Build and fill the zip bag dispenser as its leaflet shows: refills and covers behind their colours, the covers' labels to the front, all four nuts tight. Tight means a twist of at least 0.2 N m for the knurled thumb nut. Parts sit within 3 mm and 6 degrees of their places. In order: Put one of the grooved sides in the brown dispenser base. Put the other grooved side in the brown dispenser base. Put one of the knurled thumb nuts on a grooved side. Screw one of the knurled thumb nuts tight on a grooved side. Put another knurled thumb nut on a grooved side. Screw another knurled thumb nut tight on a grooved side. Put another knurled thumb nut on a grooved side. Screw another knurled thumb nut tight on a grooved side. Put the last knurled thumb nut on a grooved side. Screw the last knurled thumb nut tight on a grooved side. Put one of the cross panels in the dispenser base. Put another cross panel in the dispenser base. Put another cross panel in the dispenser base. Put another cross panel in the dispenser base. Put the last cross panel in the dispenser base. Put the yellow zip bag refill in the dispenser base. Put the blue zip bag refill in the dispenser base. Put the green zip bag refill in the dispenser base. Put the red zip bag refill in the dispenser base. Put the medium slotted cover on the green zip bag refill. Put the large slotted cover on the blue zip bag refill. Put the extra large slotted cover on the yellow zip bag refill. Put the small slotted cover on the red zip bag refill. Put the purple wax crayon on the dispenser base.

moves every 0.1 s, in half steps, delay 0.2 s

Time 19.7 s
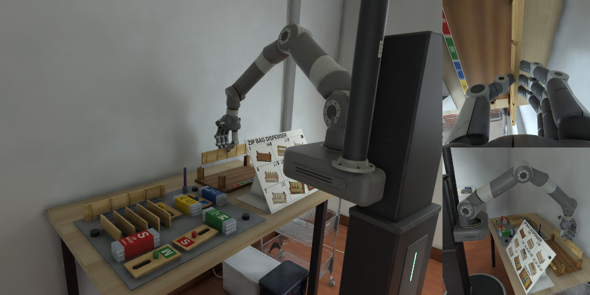C514 R510583601487598514432481571004t500485675i530512678m500513678r470513678e570463526

R498498499
hold
hold
hold
R497502500497500497500
R494506501495500496500
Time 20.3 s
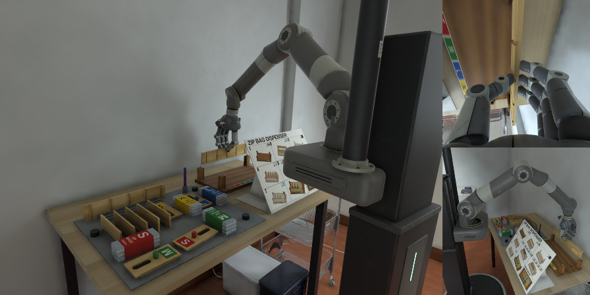C514 R509583601487598514432481571004t500485675i530512678m500513678r470513678e570462526

R496508499
R500508500
R503506500
R500506500
R500504500
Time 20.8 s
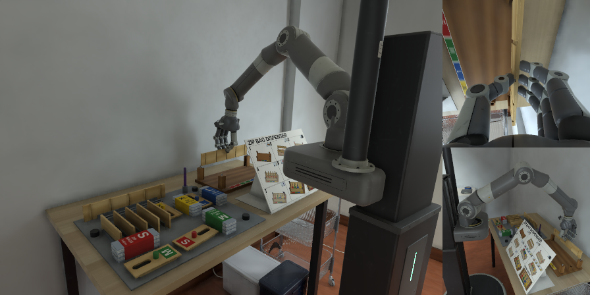C514 R509585601488599512432483571004t500485675i530512678m500513678r470513678e569465527

R500502500
R500504500
R502508501
R502510501
R502510501
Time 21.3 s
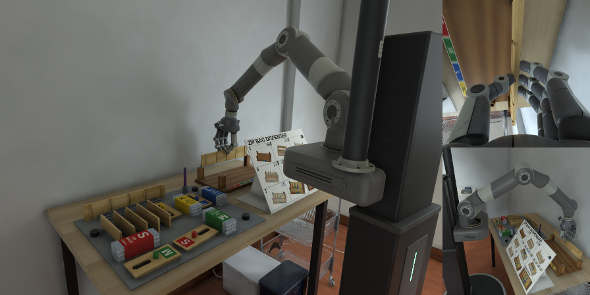C514 R509587601488599512432483571004t500485675i530512678m500513678r470513678e568466528

R500508500
R498506499
hold
R501500498
hold
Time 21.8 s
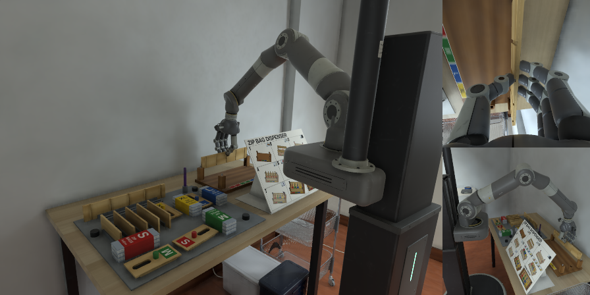C514 R509589601488599512432483571004t500485675i530512678m500513678r470513678e568467528

hold
hold
R498512499
R498528499
R500544500
R500548500
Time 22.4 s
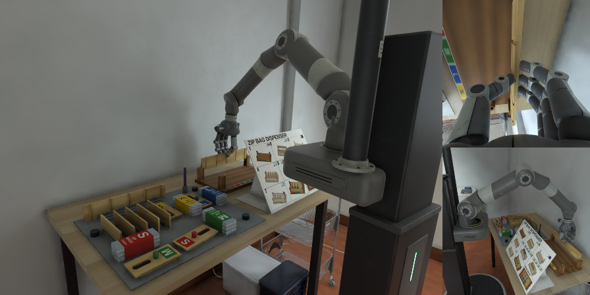C514 R509592601489599512432483571004t500485675i530512678m500513678r470513678e568468529

R501542498
R500528500
R500514500500500500500
hold
hold
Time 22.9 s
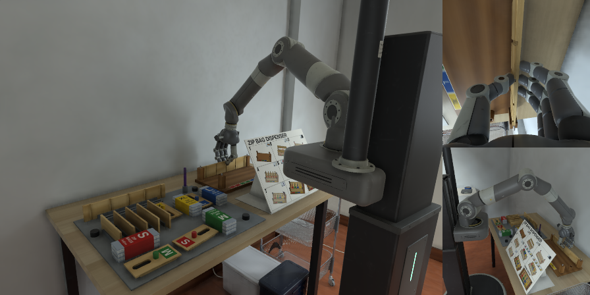C514 R509602601489599512431483571004t500485675i530512678m500513678r470513678e566474532

R501500498t500516493i500492497m500491497r500491497
Rt500506498i500497499m500497499r500497499
Rt500499500i500501500m500501500r500501500
Rt500498500i500502500m500502500r500502500
Rt500497500i500503500m500503500r500503500
Rt500496500i500504500m500504500r500504500
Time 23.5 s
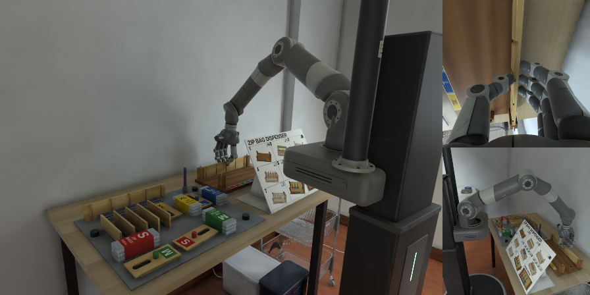C514 R509602601488599512431483571007t500484676i530514678m500514678r470514678e566473532

Rt500495500i500504500m500504500r500504500
Rt500497500
Rt500498500i500502500m500502500
hold
R500496500
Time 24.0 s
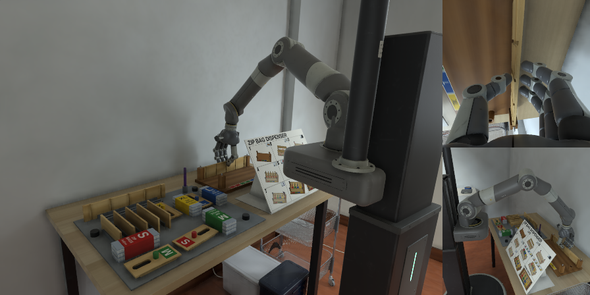C514 R509602601489599512431483571017t500479676i530519678m500519678r470519678e566474532

R498478499
R492458491
R468446464
R440446434498500499500
R421456416
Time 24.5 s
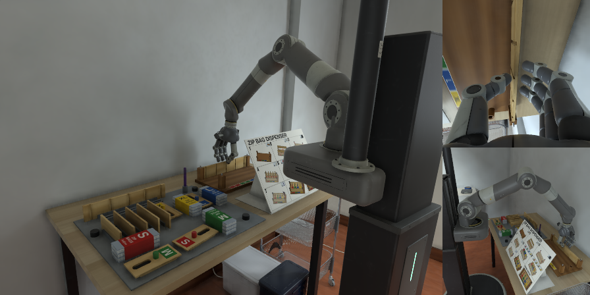C514 R507596600488599512432483571018t500478676i530519678m500519678r470519678e565468528

R418468411
R417478408498500499500
R416482407497500497500
R414486406e456492462
R414490403
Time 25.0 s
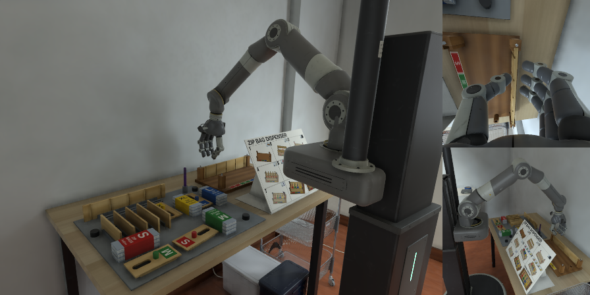C514 R486586576489599511431484571018t500478676i530519678m500520678r470519678e553460515

R416494404
R413494404498498499500
R413498404
R413500404498500499500
R414502403
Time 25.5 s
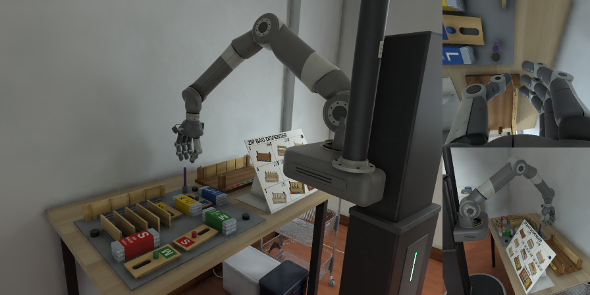C514 R462584549490599510431486571018t500478676i530519678m500520678r470519678e540460503

R413504404498500499500
R414508406
R414510406
R416514404
R417518405497500500500
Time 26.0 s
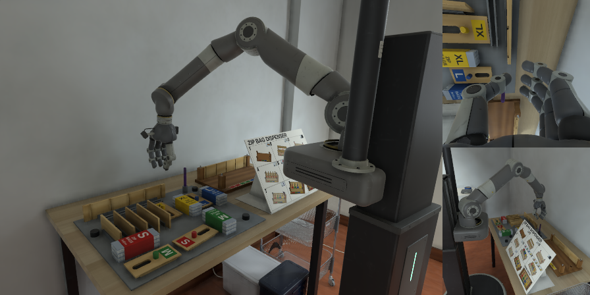C514 R438585523492599509431488571018t500478676i530519678m500520678r470519678e524468491

R421526413
R430534424
R453534447
R476528473
R491516492
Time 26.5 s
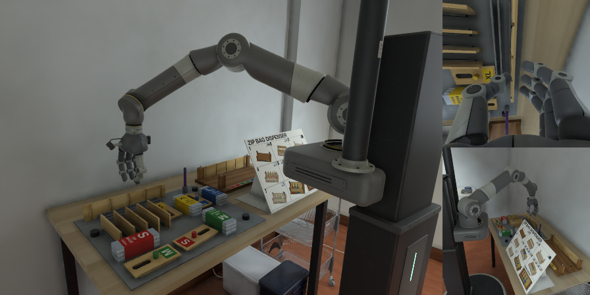C514 R418592499493599508431489571018t500478676i530519678m500520678r470519678e511483479

R497508497
hold
hold
hold
R500500500
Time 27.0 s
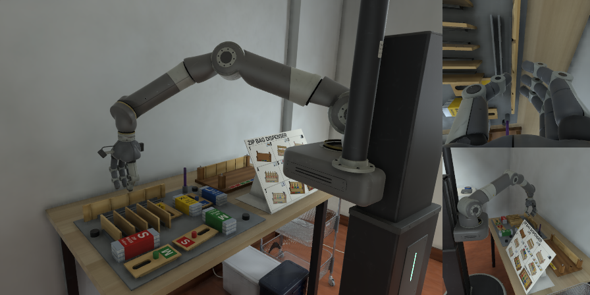C514 R415595497492599508431489571018t500478676i530519678m500520678r470519678e510485479

R499500502
hold
R502500501
hold
R500502500
R499518502
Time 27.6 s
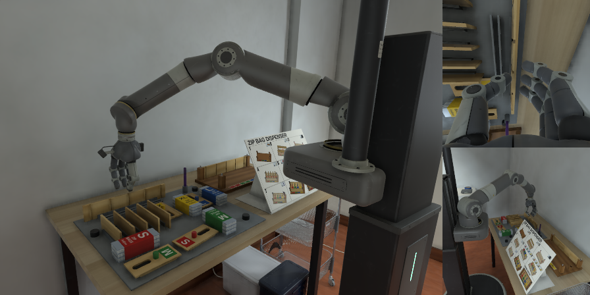C514 R415596497492599508431489571018t500478676i530519678m500520678r470519678e510485479

R499536502e489526507
R500544500e491528508
R500538500e490524502
R500522500500500500500e494516501
Re499506502
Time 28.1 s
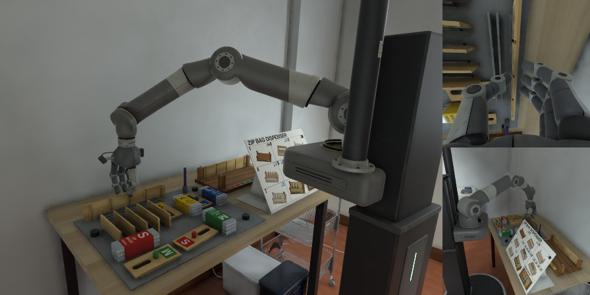C514 R415603497492599508431489571018t500478676i530519678m500520678r470519678e508491480

hold
hold
hold
hold
Rt500505500i500495500m500495500r500495500
hold
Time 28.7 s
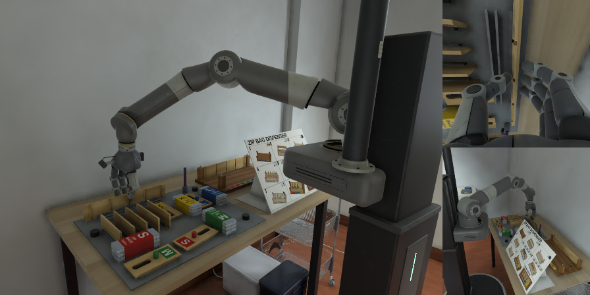C514 R415605497492599508431489571018t500478676i530519678m500520678r470519678e508491480

Rt500505500i500495500m500495500r500495500
Rt500505500i500495500m500495500r500495500
Rt500505500i500495500m500495500r500495500
Rt500500499i500498500m500498500r500499500
Rt500509496i500496498m500496498r500496498
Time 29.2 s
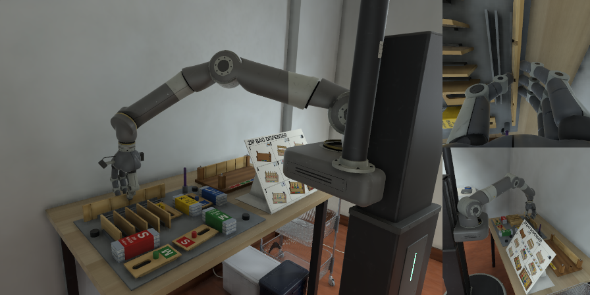C514 R415605497492599508431489571007t500483677i530513679m500513679r470513679e508491480

Rt500518492i500492496m500492496r500491496
Rt500524488i500489495m500489495r500488495
hold
R500486500m500489495r500488495
R500466500i500489495
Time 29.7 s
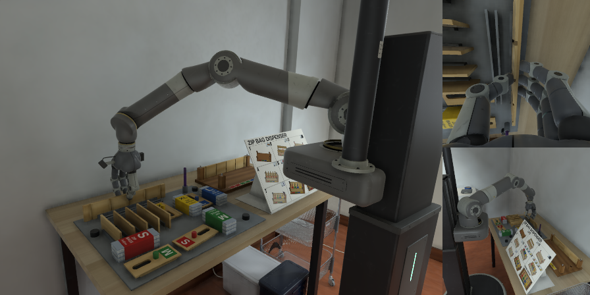C514 R415605497492599508431489571004t500485675i530512678m500512678r470512678e508491480

R509440505500510500500
R524416514500526500500
R547410530500544500500
R574422549501558498500
R592442558500568497500
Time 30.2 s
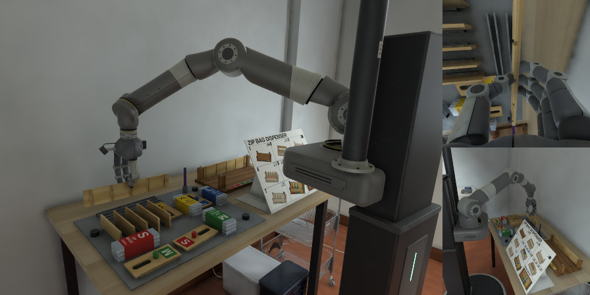C514 R420588500493599509445488583004t500485675i530512678m500512678r470512678e513477479

R599456562498572499500
R602466564500576500500
R606472570501578498500
R606478570500580497500
R606482570500582497500e538464513
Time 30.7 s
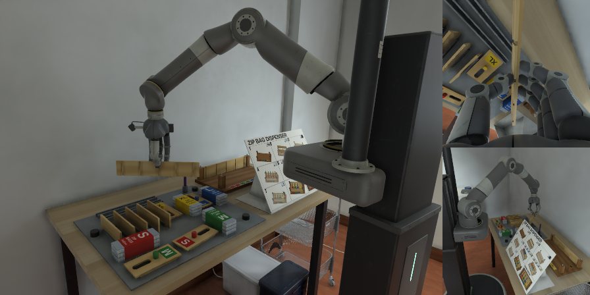C514 R447576518500599512511488599004t500485675i530512677m500512678r470512678e527458480

R606486570500584497500
R607488571500584497500
R609492572500584497500
R607494571500584500500
R606498570501582498500
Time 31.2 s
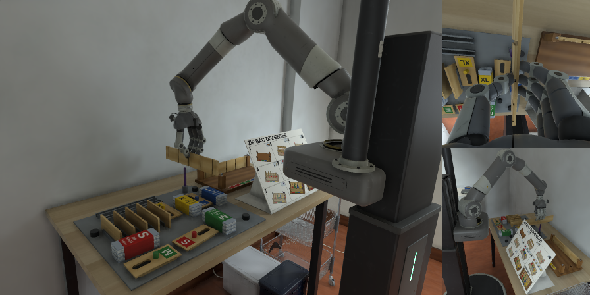C514 R476573537509599507578489561004t500485675i530512677m500512678r470512678e537450483

R606500570500582497500
R607504568498580499500
R606504570500578500500
R609508569501574498500
R609514569500572497500
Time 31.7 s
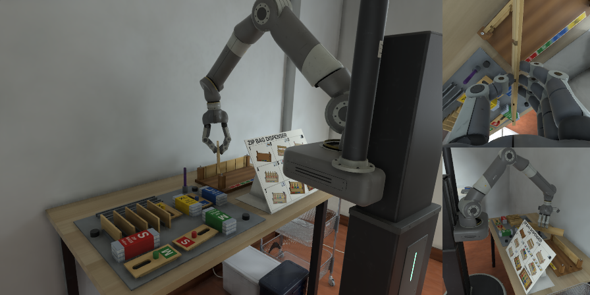C514 R506573556511599498599489488004t500485675i530512677m500512678r470512678e543448490

R601522566501566498500
R594528562501560498500
R575530547501546498500e513522544
R543528529500530500500e509516533
R520522513500516500500e501512518
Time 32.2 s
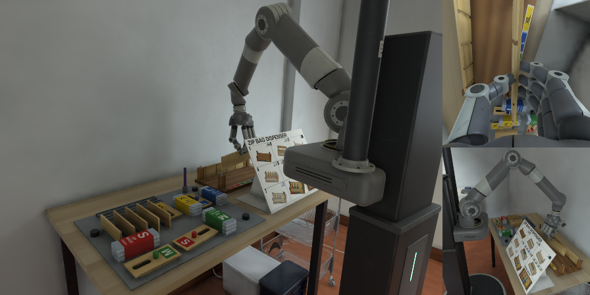C514 R532580573510599492575488435004t500485675i530512677m500512678r470512678e547453501

R509512505503508500500e498506506
R503506500
R500500500500500500500
hold
hold
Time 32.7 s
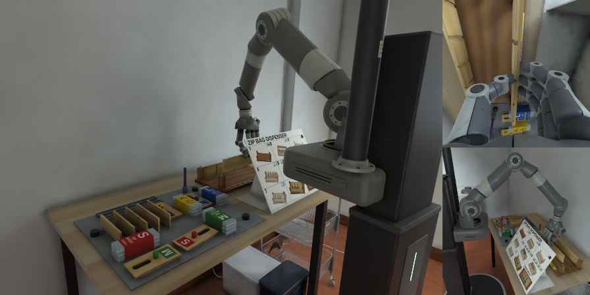C514 R534583575509599492569488429004t500485675i530512677m500512678r470512678e547455504

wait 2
Rt500522490i500489496r500487494
R500500497
R500502497
R500506497499502502500
R501510498
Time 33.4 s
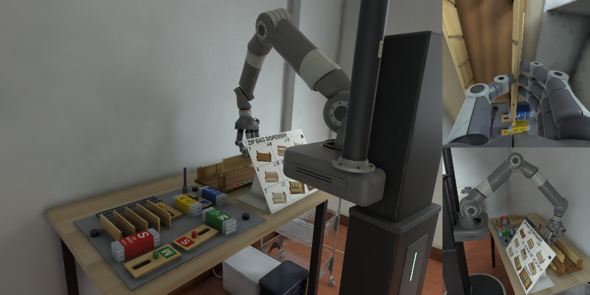C514 R534583574509599492569488429004t500485676i530512678m500512678r470512678e546455504

R502510501
R500508500
R500506500
R500508500
R500510500
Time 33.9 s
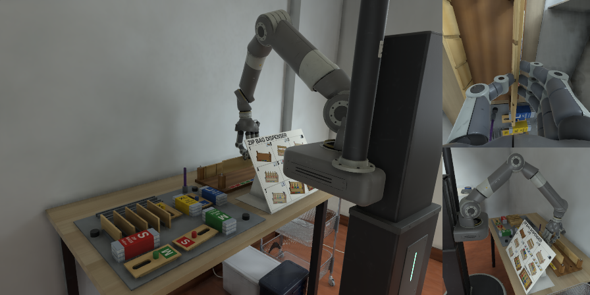C514 R534586574508599491569488428004t500485676i530512678m500512678r470512678e546456505

R500510500
R501512498
R501514498
R501516498
hold
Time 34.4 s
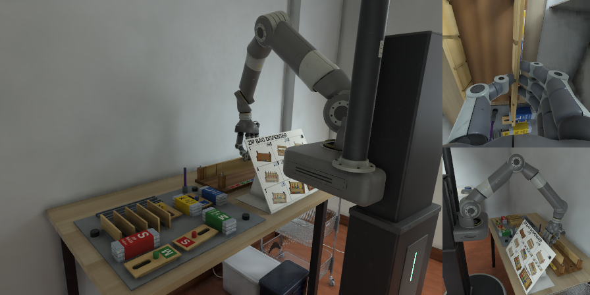C514 R534587574508599491569488428003t500485675i530512678m500512677r470512678e546457506

hold
hold
hold
hold
R500490500
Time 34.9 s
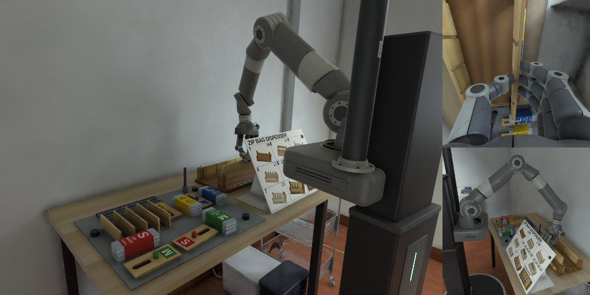C514 R534589574508599491569488428004t500485675i530512678m500512677r470512678e545458506

R500480500
R500472500
R500470500
R500480500
hold
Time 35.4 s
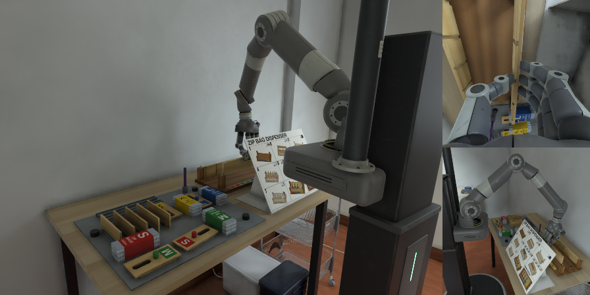C514 R534585574508599491569488428004t500485675i530512678m500512678r470512678e546455504

R500500500
hold
hold
hold
hold
hold
